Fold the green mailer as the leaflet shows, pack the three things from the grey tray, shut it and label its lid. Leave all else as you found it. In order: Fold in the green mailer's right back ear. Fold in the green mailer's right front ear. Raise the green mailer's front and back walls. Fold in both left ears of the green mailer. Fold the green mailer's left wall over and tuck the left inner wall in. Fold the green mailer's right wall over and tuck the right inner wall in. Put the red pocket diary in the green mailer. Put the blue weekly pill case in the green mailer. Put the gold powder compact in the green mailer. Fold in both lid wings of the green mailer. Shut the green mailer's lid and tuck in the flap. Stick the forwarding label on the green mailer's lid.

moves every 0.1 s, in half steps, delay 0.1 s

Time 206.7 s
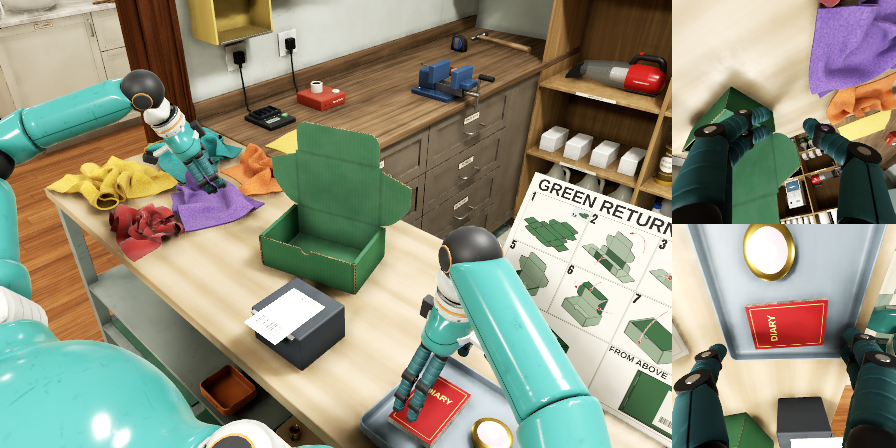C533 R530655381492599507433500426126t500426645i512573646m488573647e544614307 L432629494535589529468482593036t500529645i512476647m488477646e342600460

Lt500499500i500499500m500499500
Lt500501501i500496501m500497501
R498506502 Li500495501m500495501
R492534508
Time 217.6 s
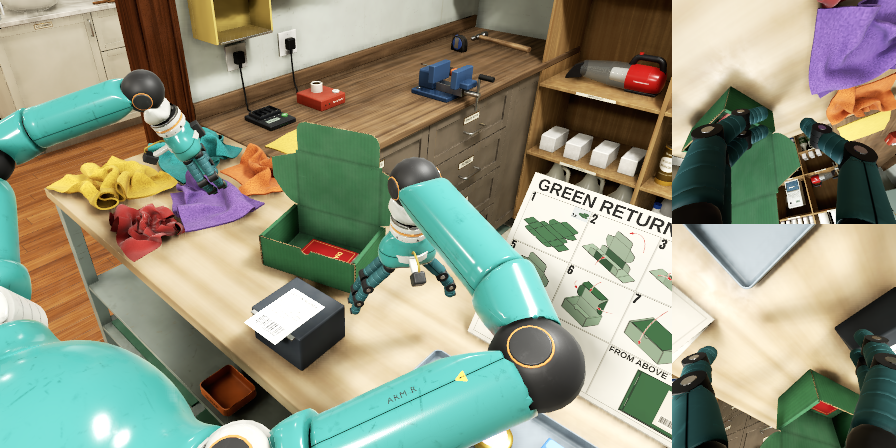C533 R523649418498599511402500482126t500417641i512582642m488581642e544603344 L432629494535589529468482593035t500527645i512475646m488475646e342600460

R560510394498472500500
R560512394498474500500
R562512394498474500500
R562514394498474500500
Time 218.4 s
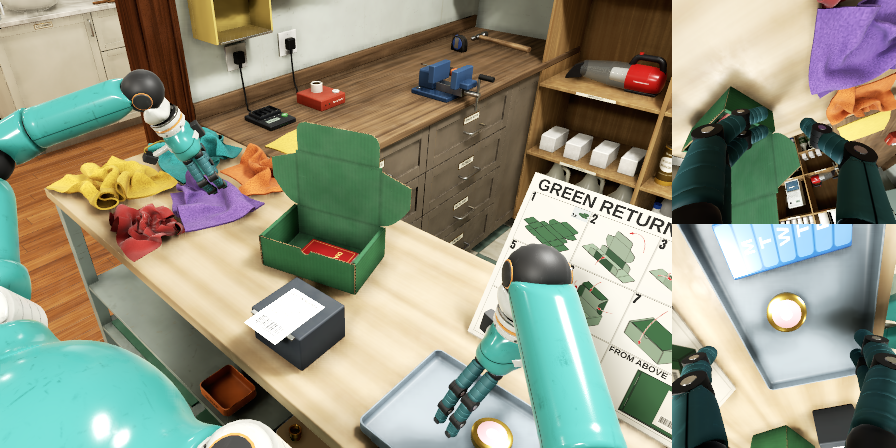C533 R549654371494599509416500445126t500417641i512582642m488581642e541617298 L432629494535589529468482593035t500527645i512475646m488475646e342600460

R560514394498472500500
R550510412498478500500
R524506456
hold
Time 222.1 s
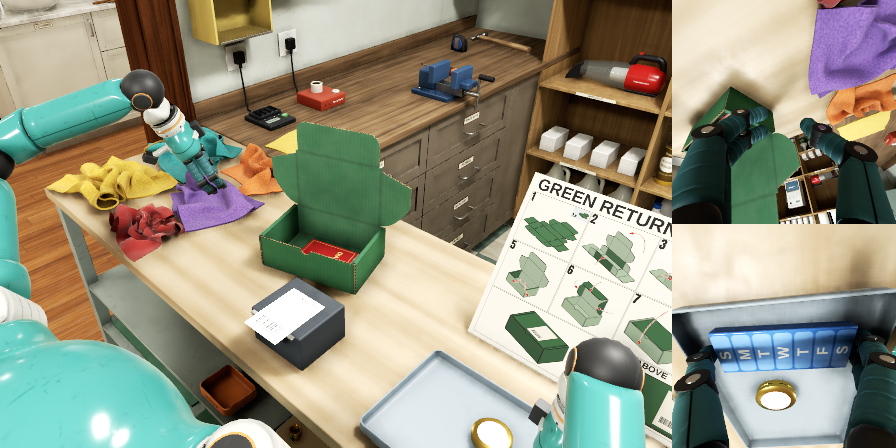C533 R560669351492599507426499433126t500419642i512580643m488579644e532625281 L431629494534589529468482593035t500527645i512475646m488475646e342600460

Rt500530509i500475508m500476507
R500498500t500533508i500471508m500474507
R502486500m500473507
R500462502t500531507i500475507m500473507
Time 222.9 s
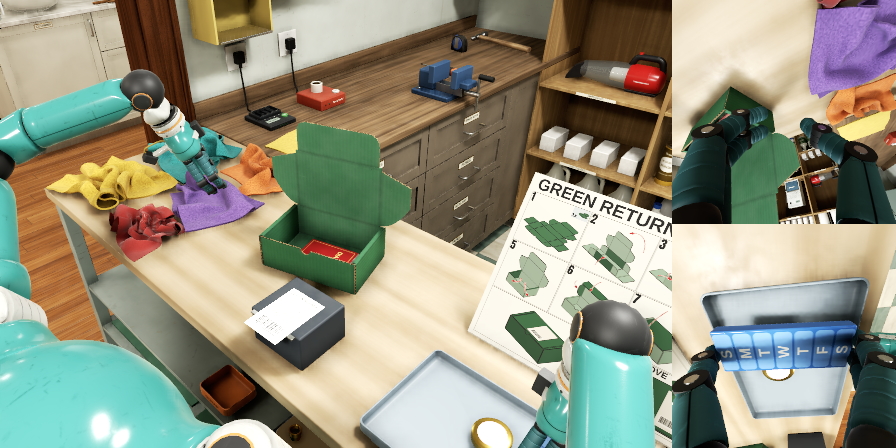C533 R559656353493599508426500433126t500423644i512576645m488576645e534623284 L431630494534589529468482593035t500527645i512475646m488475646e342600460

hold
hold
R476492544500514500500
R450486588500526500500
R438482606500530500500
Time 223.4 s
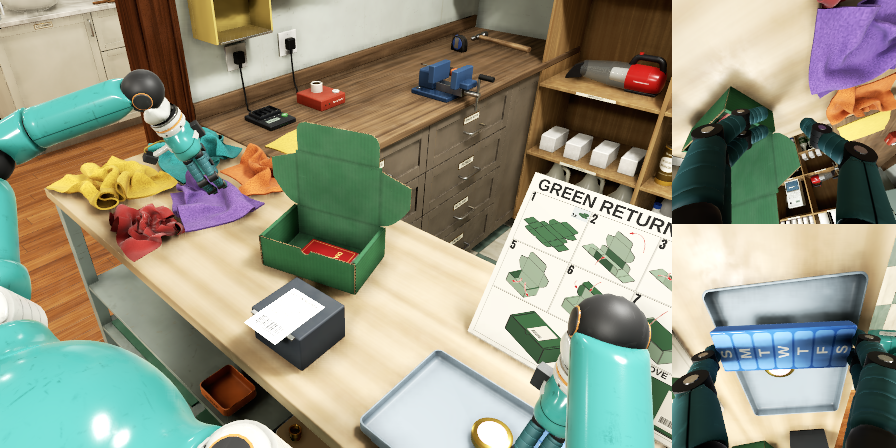C533 R557655356493599508423500436126t500423644i512576645m488576645e535622286 L432629494534589529468482593035t500527645i512475646m488475646e342600460

R438482606500532500500
R440482606500534500500
R438484604500532500500
R440484604502532500500
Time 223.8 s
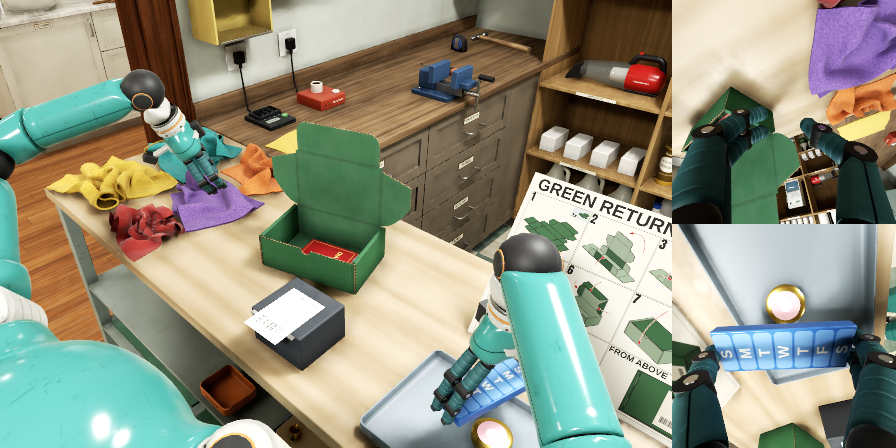C533 R544651379496600509410500455126t500423644i512576645m488576645e543615303 L432629494534589529468482593035t500527645i512475646m488475646e342600460

R440482606502532500500e512462600
R440482604502532502500
R438482606502532500500
R440488606500534500500
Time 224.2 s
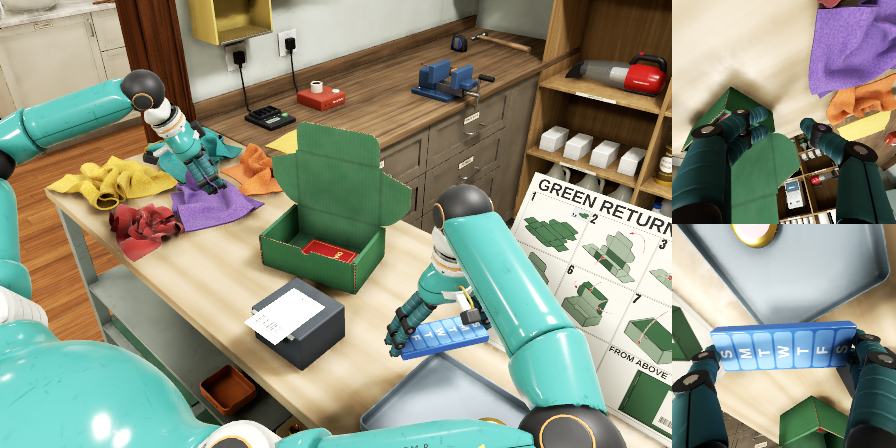C533 R531648402498599510403500478126t500423644i512576645m488576645e546607325 L432629494534589529468482593035t500527645i512475646m488475646e342600460

R440488608502534500500
R440492604502534500500e470472608
R438496604502534500500e460474606
R438498608502534500500e450478608
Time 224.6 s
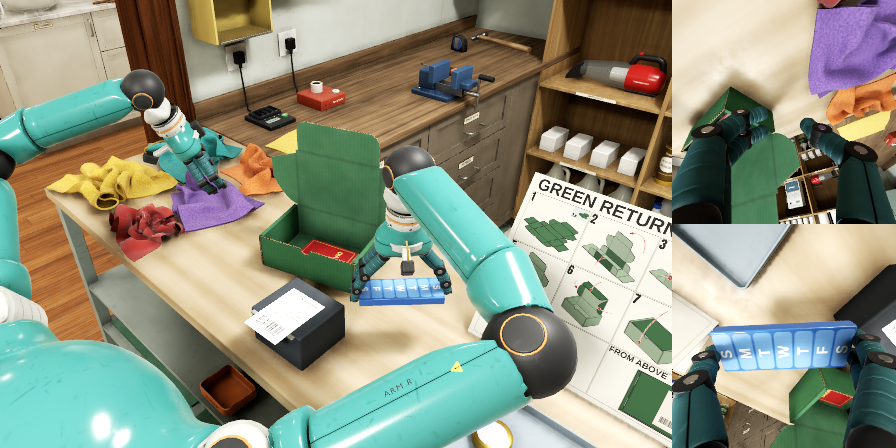C533 R519645425500600510400500503126t500423644i512576645m488576645e541601350 L432629494534589529468482593035t500527645i512475646m488475646e342600460

R440500606500534500500m500472507e442484606
R438498606502536500500e434488604
R438500608502536500500e424496602
R440502606502530500500e414502598
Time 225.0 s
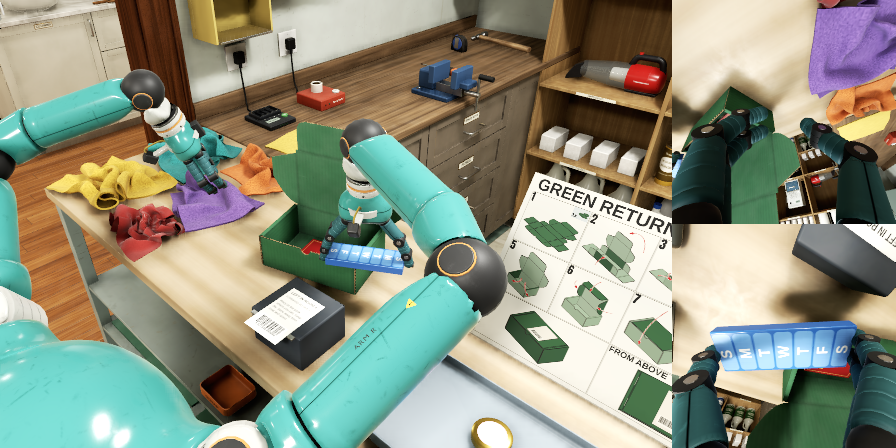C533 R505645449503600509404500529126t500423644i512576645m488576645e529597373 L432629494534589529468482593035t500527645i512475646m488475646e342600460

R440504604502526500500e406510594
R444508598502518500500e404520586
R450514592e398528578
R466514568
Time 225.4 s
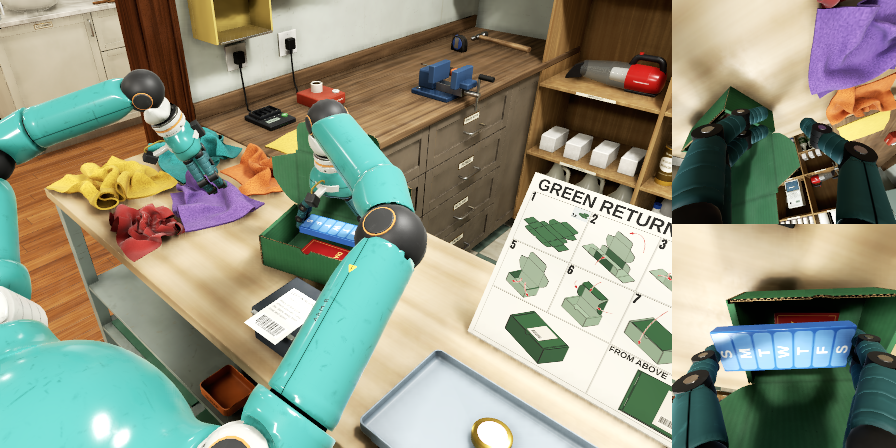C533 R492646471504600508412500547126t500423644i512576645m488576645e509599394 L432629494534589529468482593035t500527645i512475646m488475646e342600460

R484506532502500498500
hold
hold
hold
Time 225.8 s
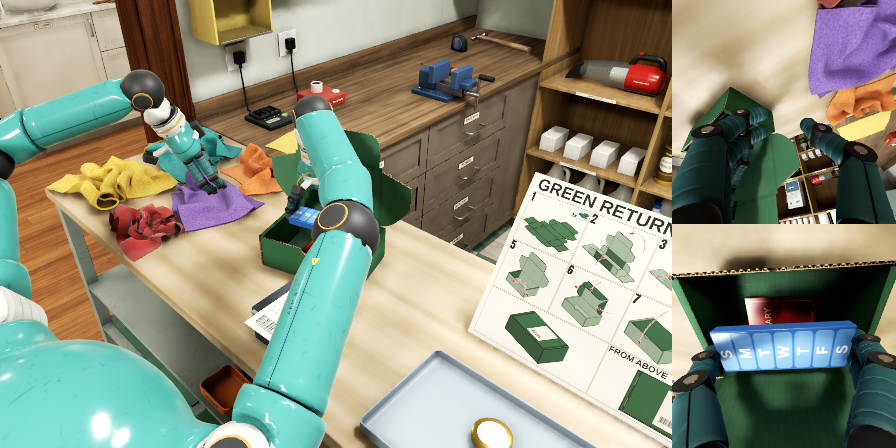C533 R488648480505600509412500548126t500423644i512576645m488576645e497603402 L432630494534589529468482593035t500527645i512475646m488475646e342600460

hold
R500530498
R500558496
R502572498500502502500
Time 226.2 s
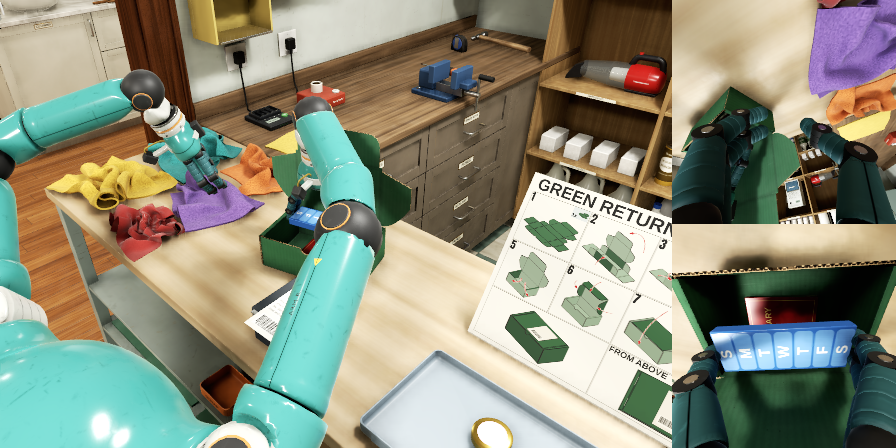C533 R488650479505599509412500547126t500423644i512576645m488576645e499604401 L431629494535589529468482593035t500527645i512475646m488475646e342600460

R500566500
R500554500500500500500
R500536500
R500518500
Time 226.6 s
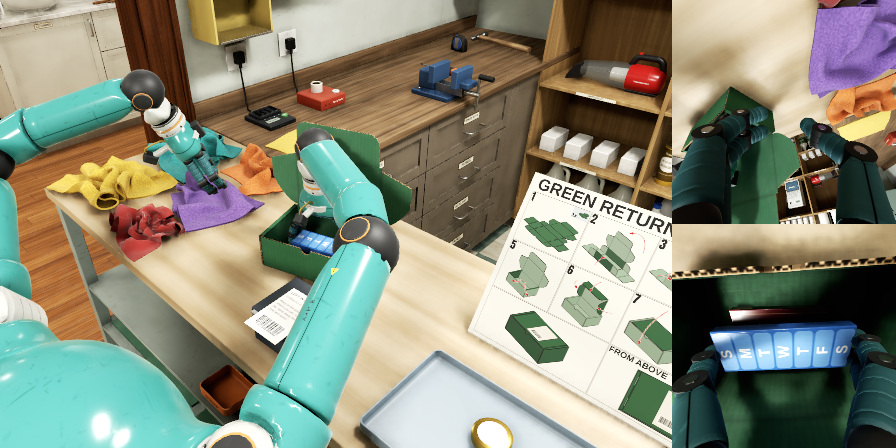C533 R488664479505599509412500548126t500423644i512576645m488576645e504610401 L432630494534589529468482593035t500527645i512475646m488475646e342600460

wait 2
Rt500515505i500489504m500486505
R500500500t500500501i500500501m500500501
R500498500t500499500i500501499m500502499
R500494500t500498499i500502498m500502498e496490498
R500476500t500498499i500503498m500503498
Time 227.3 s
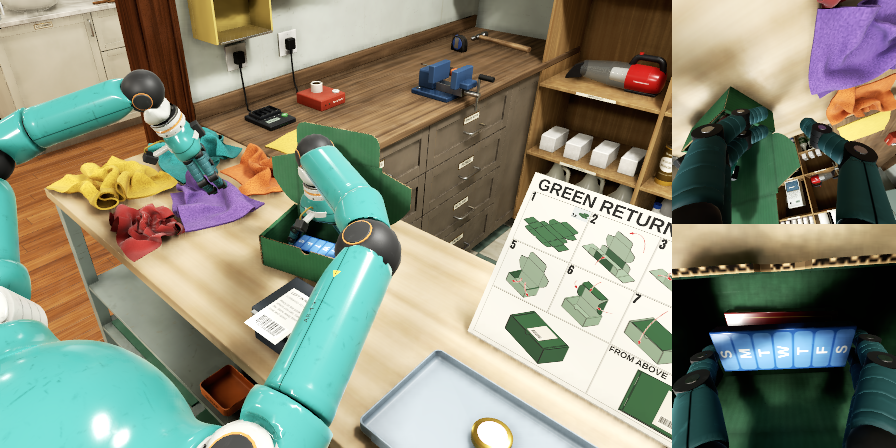C533 R488666479505599509412500548126t500420643i512578644m488578645e505611402 L432630494534589529468482593035t500527645i512475646m488475646e342600460

R500452500t500493496i500507496m500506496
R500424500t500495496i500505497m500504497
R500410498t500498498i500501499m500502499
R498434498
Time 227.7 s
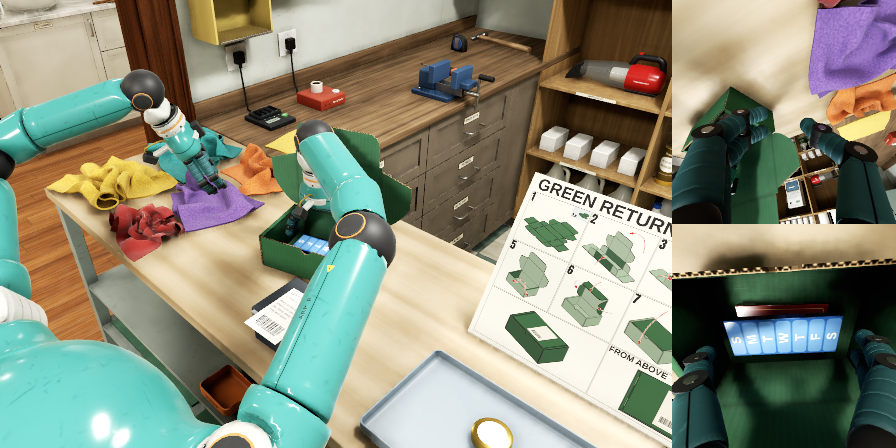C533 R488657479505599509412500548126t500415640i512583641m488582642e502606401 L432629494534589529468482593035t500527645i512475646m488475646e342600460

Rt500501501i500500501
R502500502
R502500502
R500500500
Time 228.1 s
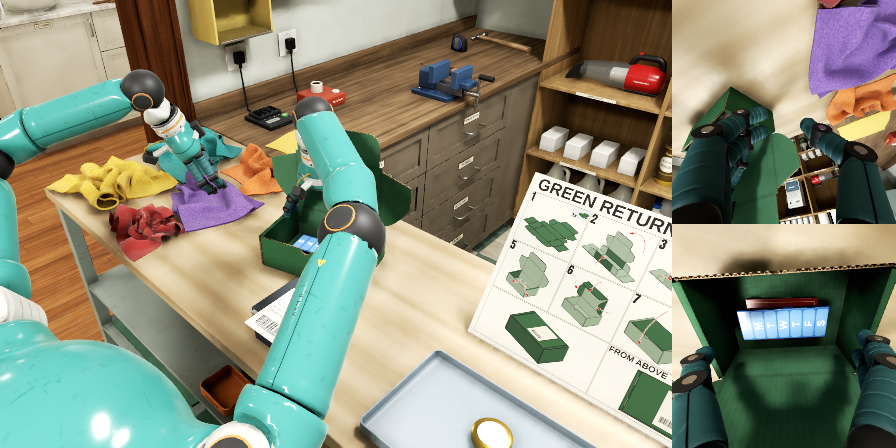C533 R488648479505599509412500548126t500415640i512584641m488583642e499603401 L432630494534589529468482593035t500527645i512475646m488475646e342600460

R502500494t500506503i500493504m500495503
R520500464t500513505i500485505m500487505e548480466
R540498430i500485504m500487504
R554498406i500489502m500489503
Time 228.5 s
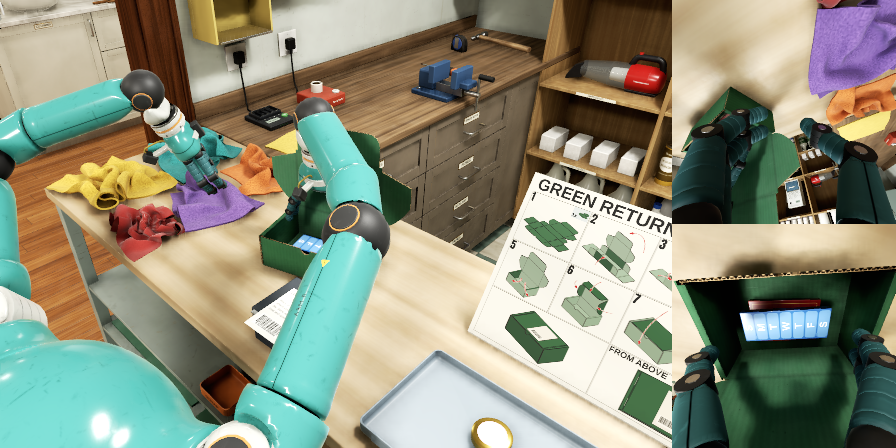C533 R489648476505599509412500548126t500421643i512577645m488578644e503602399 L431630494534589529468482593035t500527645i512475646m488475646e342600460

R558498396t500503501i500488501m500488501
R562498390498498500500t500502500i500488500m500487500e592486400
R564498386t500505500i500488500m500489500e582490394
R564498386498498502500t500511500i500489500m500489500e572498392
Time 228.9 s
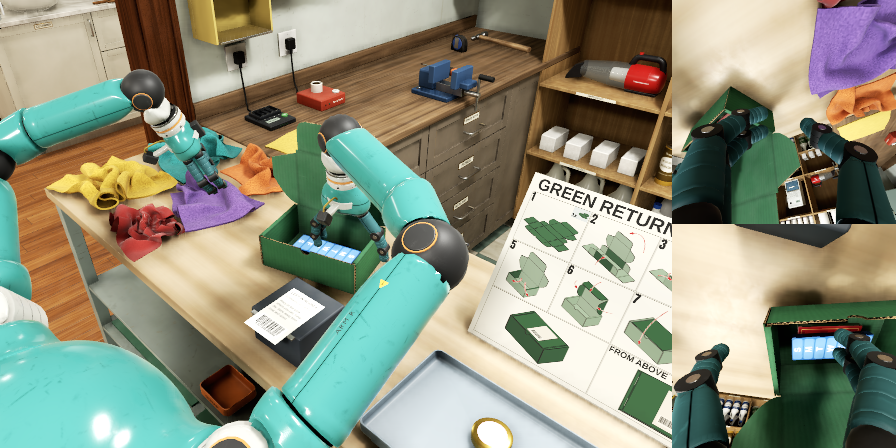C533 R502648455505599510412500548115t500429646i512560647m488561647e525598379 L432629494535589529468482593035t500527645i512475646m488475646e342600460

R564498388t500511500i500488500m500488500e562504390
R564500388t500510500i500495500m500490500e554512388
R564500386t500509500i500495500m500495500e546518384
R564504386498498500500t500509500m500497500e536524384
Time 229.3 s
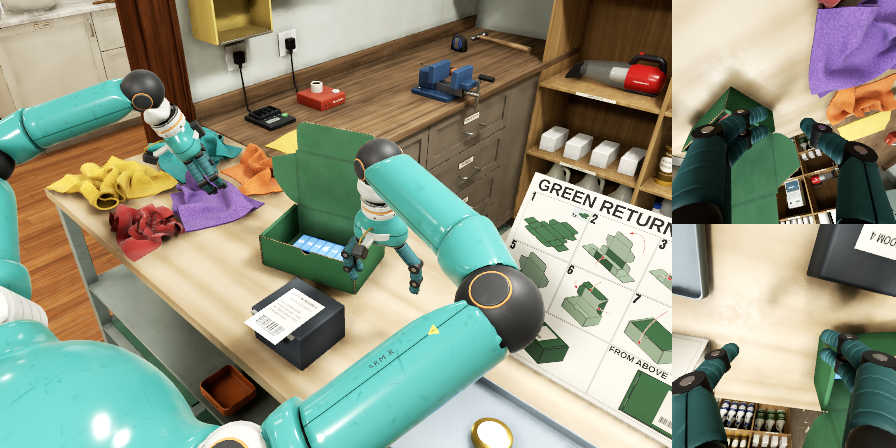C533 R515647430505599510412500547089t500441646i512548647m488548647e539598355 L432629494535589529468482593035t500527645i512475646m488475646e342600460

R564508388t500510500e528530382
R564512388t500504500i500495500m500494500e520536382
R564516388t500500499i500499500m500499500
R564518388t500501500i500498500m500499500
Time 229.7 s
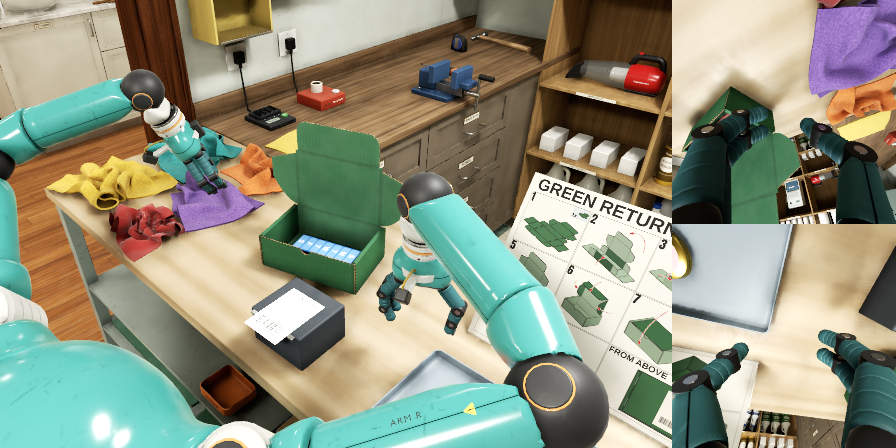C533 R529649406505599510411500546076t500452646i512545647m488544647e545605329 L432629494535589529468482593035t500527645i512475646m488475646e342600460

R564520388498498500500t500512499i500492499m500493499
R562518390t500503500i500501500m500502500
R562518392i500503500
R550514412
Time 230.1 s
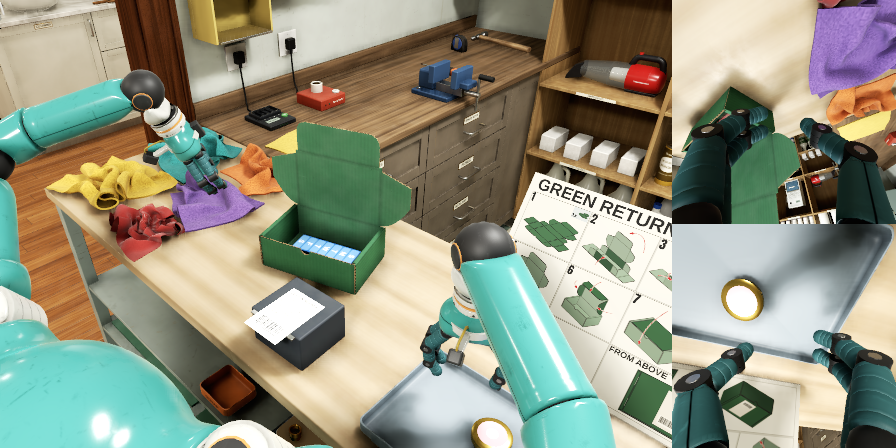C533 R542653381505599510411500545065t500458645i512540646m488540646e543615304 L432630494535589529468482593035t500527645i512475646m488475646e342600460

R526508454
hold
R500500502
hold
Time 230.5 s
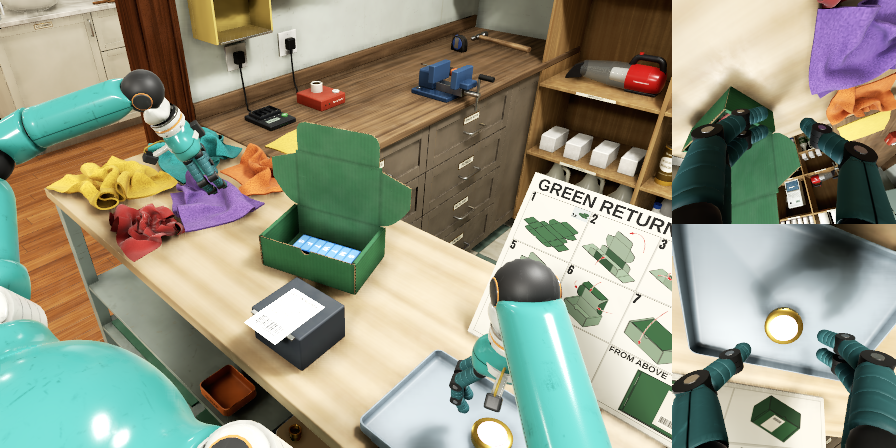C533 R549655369505599510411500545073t500454645i512544647m488545647e539620293 L432629494534589529468482593035t500527645i512475646m488475646e342600460

hold
R502534502
R504564502
R504556500
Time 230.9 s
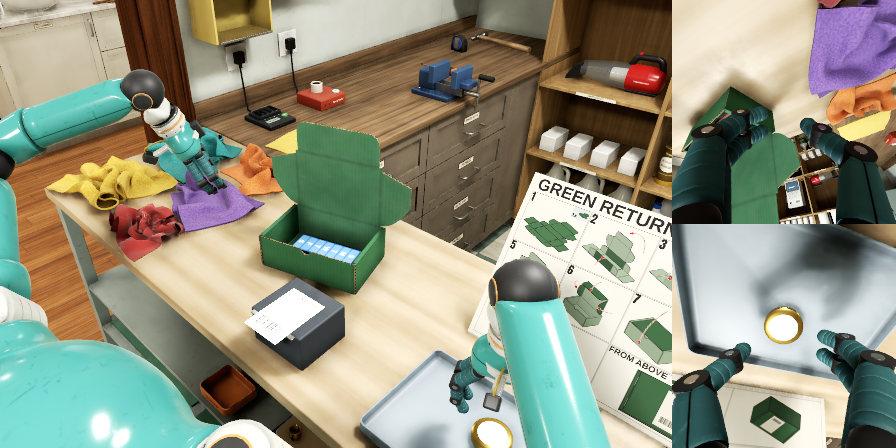C533 R549657370505599509411500545074t500454645i512544647m488545647e539620293 L432629494534589529468482593035t500527645i512475646m488475646e342600460

R502532500
R500522502
R498518500
R500512500
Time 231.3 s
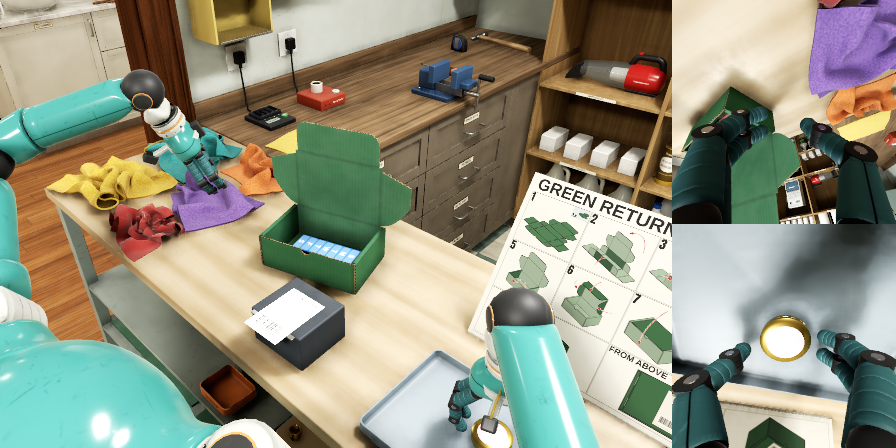C533 R550666370505599509411500545074t500454645i512544647m488545647e538620291 L432629494534589529468482593035t500527645i512475646m488475646e342600460

hold
hold
Ri500501501
Rt500505500i500496501m500496500
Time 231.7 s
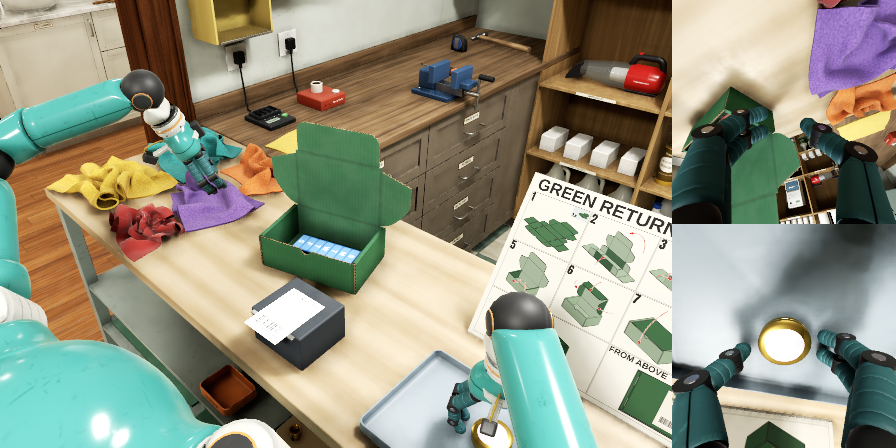C533 R549667370504599509411500545074t500454645i512544646m488545647e538620291 L432629494534589529468482593035t500527645i512475646m488475646e342600460

Ri500495500m500495500
Rt500505500m500495500
Rt500505500i500495500m500495500
Rt500505500i500495501m500495500
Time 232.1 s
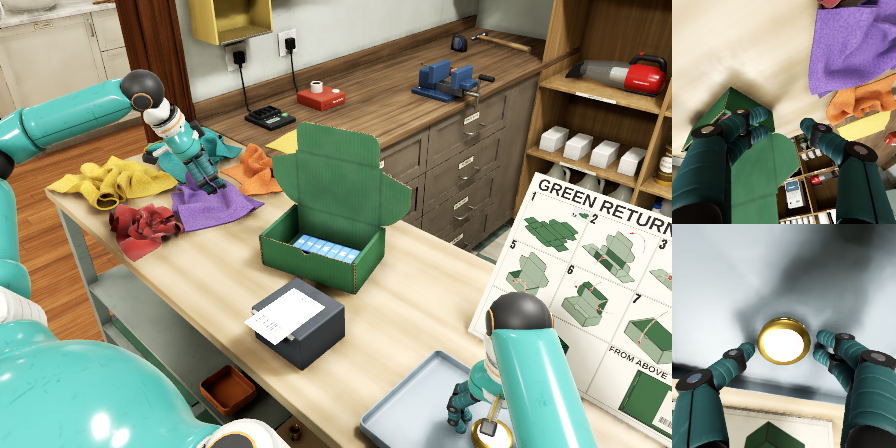C533 R549667370504599510411499545066t500459645i512543646m488540647e538620291 L431630494534589529468482593035t500527645i512475646m488475646e342600460

Rt500505500i500494501m500495500
Rt500505500m500495500
Rt500505500i500495500m500495500
Rt500505500m500495500
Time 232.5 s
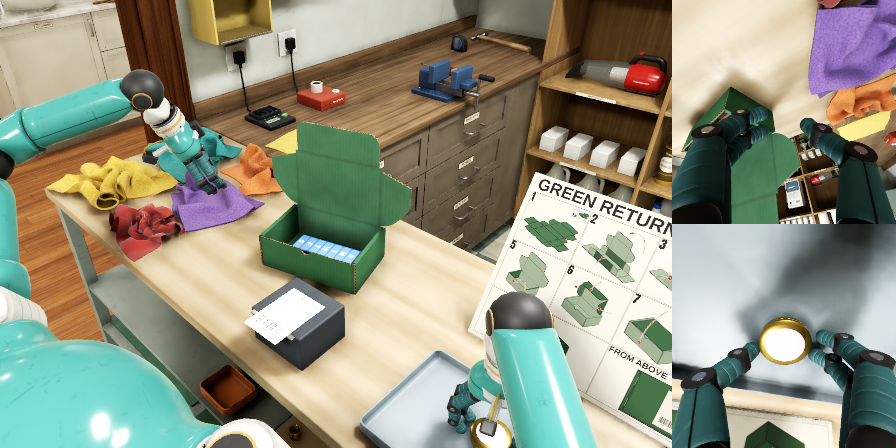C533 R549667370504599510411499545057t500465645i512543646m488535647e538620291 L431629494534589529468482593035t500527645i512475646m488475646e342600460

Rt500499500m500499500
Rt500499500i500495500
hold
hold
Ri500495501
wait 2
Rt500511498i500492499m500491498
Rt500522494i500483498m500483496
R502502498t500529490i500476496m500476494
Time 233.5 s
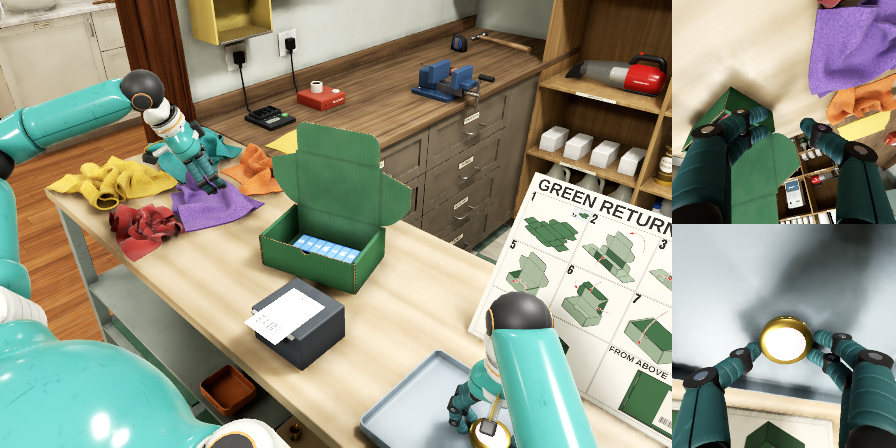C533 R549667370504599510411499545051t500468645i512539646m488533646e538620291 L432629494534589529468482593035t500527645i512475646m488475646e342600460

R500490498m500476494
R500474500t500528490i500476496m500474493
R496444508
R494426512
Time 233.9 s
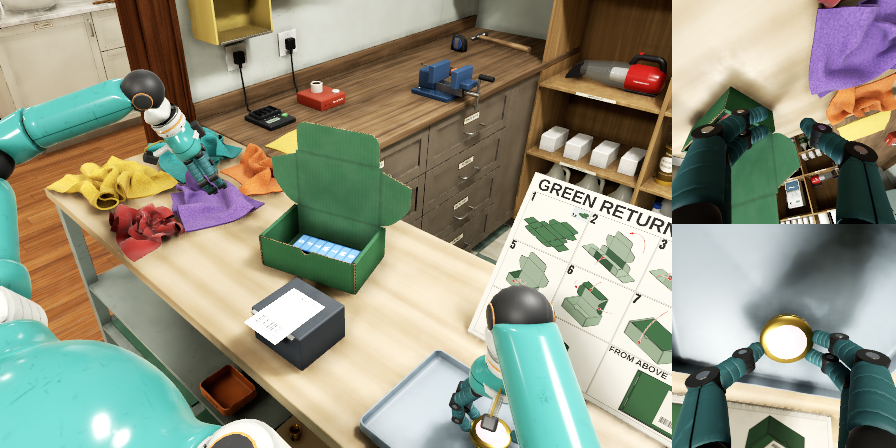C533 R549664370505599509411500545047t500470645i512537646m488531646e538620291 L432629494534589529468482593035t500527645i512475646m488475646e342600460

R494446508
hold
R500498500
hold
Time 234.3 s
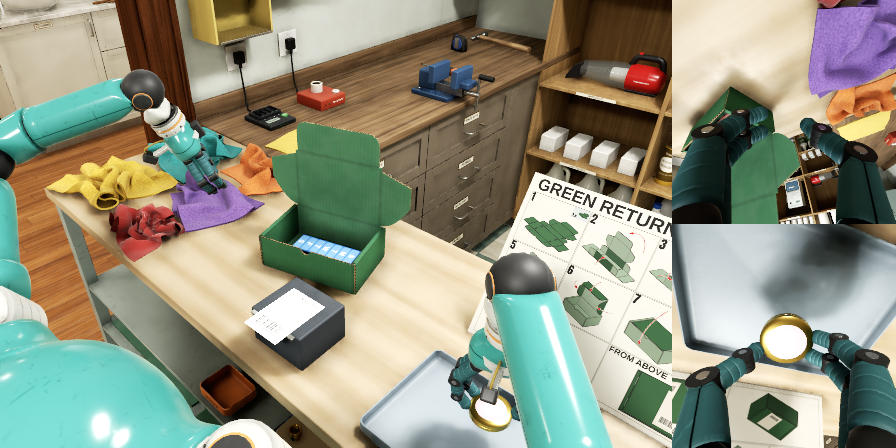C533 R548654371505599509411500545047t500470645i512537646m488531646e539618295 L432629494534589529468482593035t500527645i512475646m488475646e342600460

R496500508
R478492542
R456482578
R444478598500498500500
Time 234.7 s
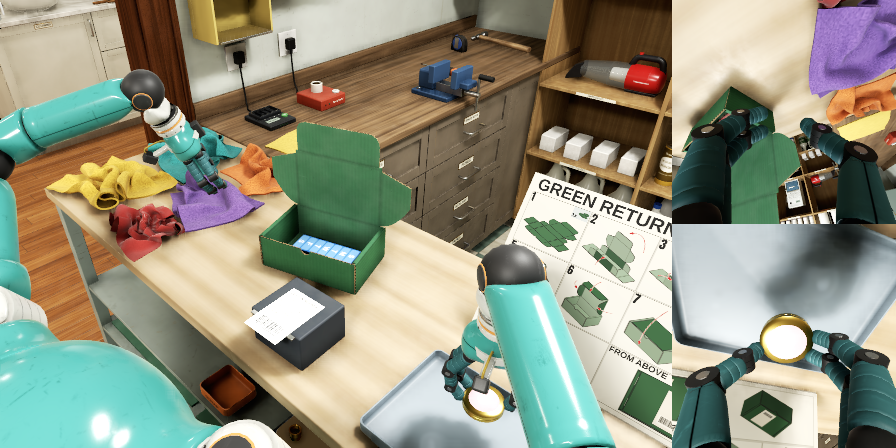C533 R545653377505599509411500545047t500470645i512537646m488531646e541617298 L432629494534589529468482593035t500527645i512475646m488475646e342600460

R442478600
R442476598e512462606
R444478596e502460602
R444478598e494462606
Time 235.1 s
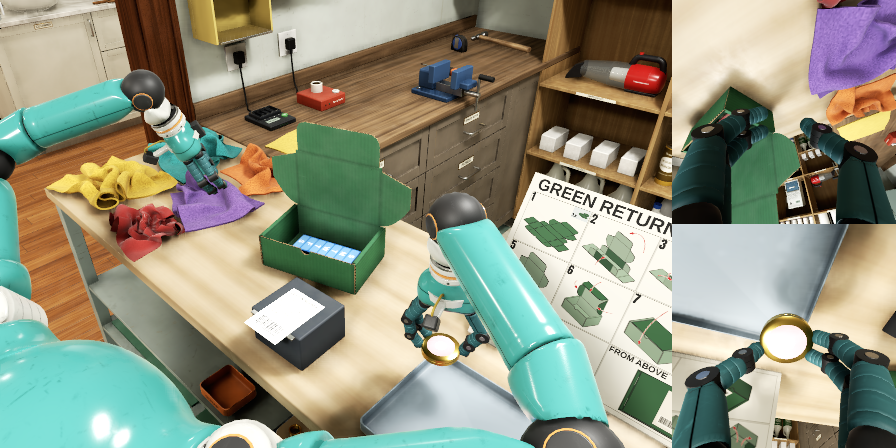C533 R533649399505600509410500544047t500470645i512537646m488531646e546609320 L432630494534589529468482593035t500527645i512475646m488475646e342600460

R444480598e488468604
R444484598e480470604
R442490600e472474604
R442496600e466480602
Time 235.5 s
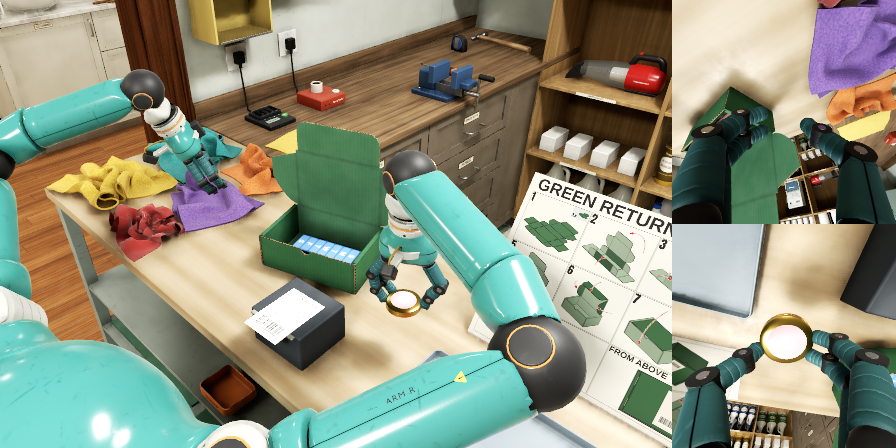C533 R521645420504600509410500544047t500470645i512537646m488531646e543602343 L432629494534589529468482593035t500527645i512475646m488475646e342600460

R444498598e460486600
R444498598e454490598
R442500600e446494598
R442500602e438500596
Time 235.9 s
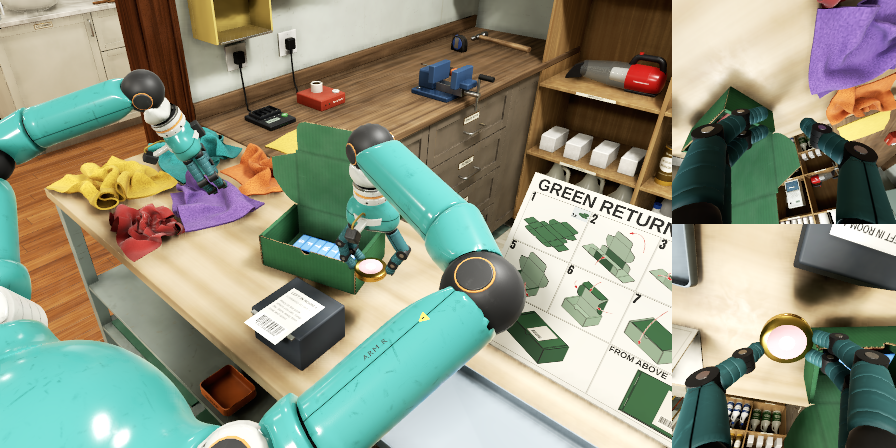C533 R509645442504600509410500545047t500470645i512537646m488531646e534598365 L432629494534589529468482593035t500527645i512475646m488475646e342600460

R444500600e430502592
R442500600e420506590
R444504598e412512586
R448512596e406522582
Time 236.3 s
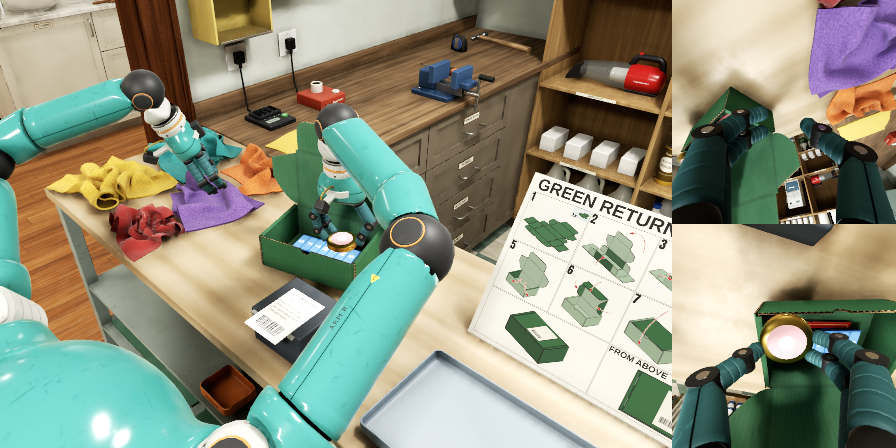C533 R496645464504600508410500544047t500470645i512537646m488531646e519599386 L432630494534589529468482593035t500527645i512475646m488475646e342600460

R452514592e396526576
R468510560
R488504522
R502498502
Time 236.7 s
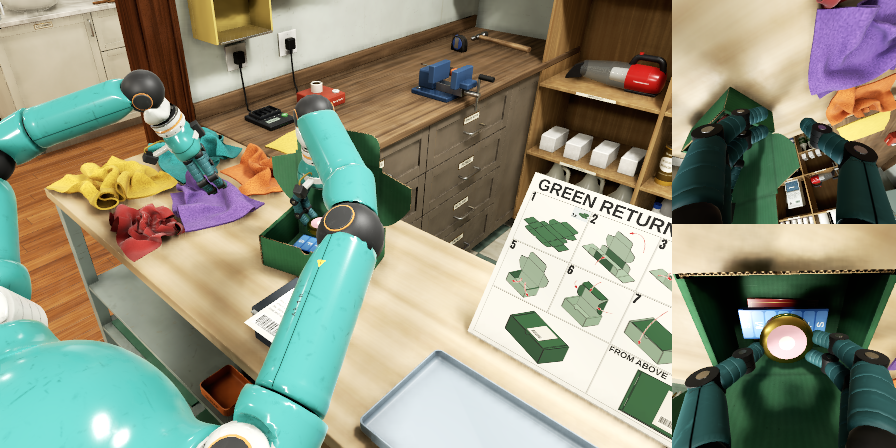C533 R488648479504600508410500545047t500470645i512537646m488531646e499604401 L431630494534589529468482593035t500527645i512475646m488475646e342600460

hold
hold
hold
R500522500
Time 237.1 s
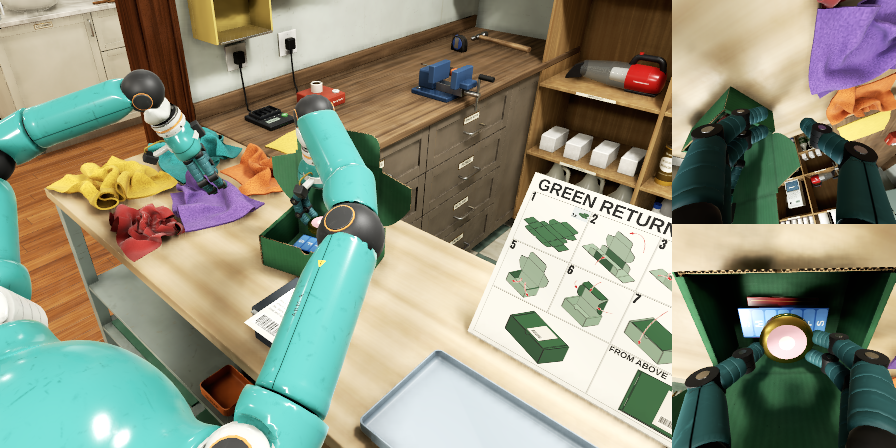C533 R488648479504599509410500544047t500470645i512537646m488531646e499604401 L432629494534589529468482593035t500527645i512475646m488475646e342600460

R500544500
R500554500500502500500
R500550502
R500542502
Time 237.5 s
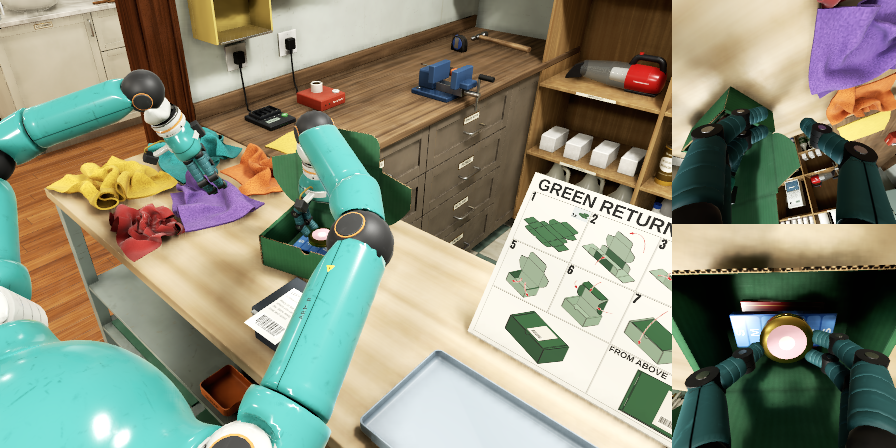C533 R488656479505599509411500545047t500470645i512537646m488531646e502607401 L432630494534589529468482593035t500527645i512475646m488475646e342600460

R500532500
R500518500
hold
hold
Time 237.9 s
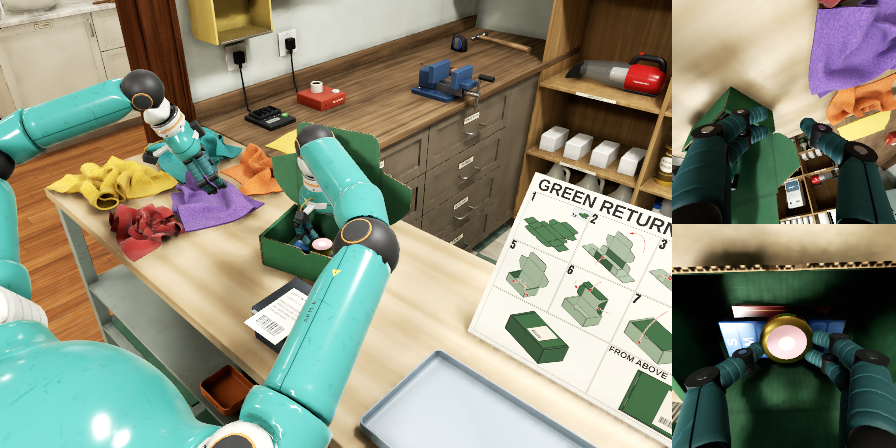C533 R488661479504599510411499545047t500470645i512537646m488531646e504610402 L432629494534589529468482593035t500527645i512475646m488475646e342600460

Rt500521494i500483497m500481496 L510498510502504502500
R500504500t500507498i500494499m500493499 L518496518506510502500
R500502500t500499500i500501500m500501500 L522496522506512502500
R500498500t500498500i500502500m500502500 L520496522506512504500
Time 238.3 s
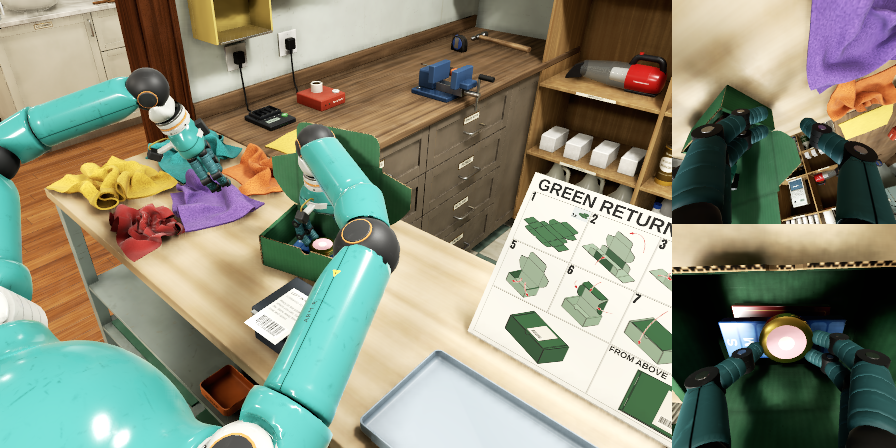C533 R488661479504599510411499545049t500468645i512537646m488531647e504610402 L434629496535589530472480594035t500527645i512475646m488475646e344600460

R500480500t500498500i500504501m500503500 L520496520506510504500
R500458500t500497500i500504501m500504500 L520496520506510504500
R498440498t500490500i500507500m500509500e478470500 L520496520506512502500
R504434494500496498500i500504500e482466492 L520496520506512502500
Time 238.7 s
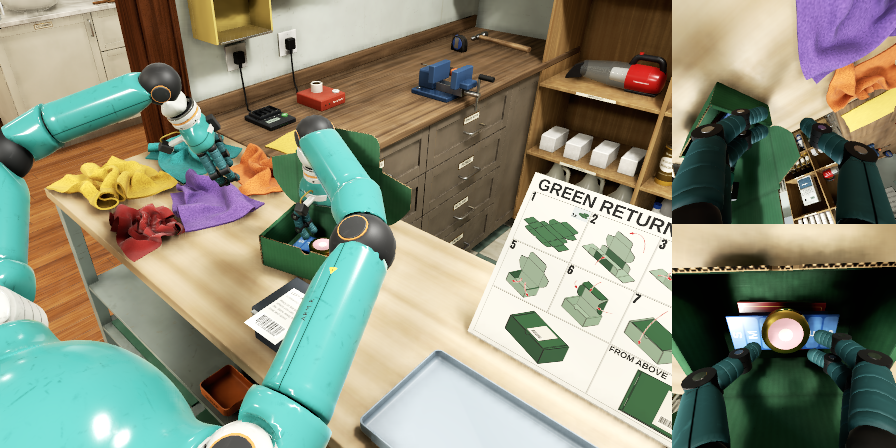C533 R488656479504599509411500545056t500465645i512541647m488535647e503608402 L439628501535589530481475595035t500527645i512475646m488475646e349600462

R528440476508478494500i500500499e534462466 L520496520506510504500
R556450456514458492500i500498500e586466434 L520496520506510504500
R572454444518448490500e602470416 L524496520508512504500
R572454444518448490500 L522496520508512502500
